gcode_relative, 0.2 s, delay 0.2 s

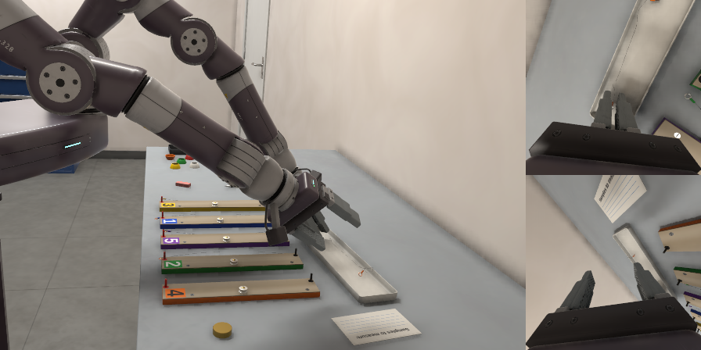R 606 213 953, 60 57 -57, -69 0 -72, 70. L 515 441 849, 54 20 -82, -47 -73 -49, 12. Camera 793 -583 1286, -37 88 -29, 91 40 7

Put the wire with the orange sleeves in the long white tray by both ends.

T2 G91 G1 X-5.1 Y2.0 Z25.2 A0.0 B0.0 C0.0 S26.4
